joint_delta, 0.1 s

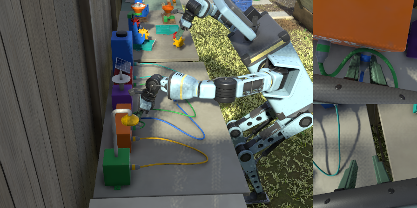R joints 152 71 -90 120 91 -91 49, 495 -343 990, 43 1 -90, 0 -100 -1, 32. L joints 134 36 -102 59 90 -64 24, 753 325 853, 42 -2 -91, -3 -100 1, 19. Torso joints 279. Base. Camera 721 1689 1802, -4 -84 -54, -100 5 0

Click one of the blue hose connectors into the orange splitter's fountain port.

R500500500500500500500500 L499501501498502500495481 B500500500
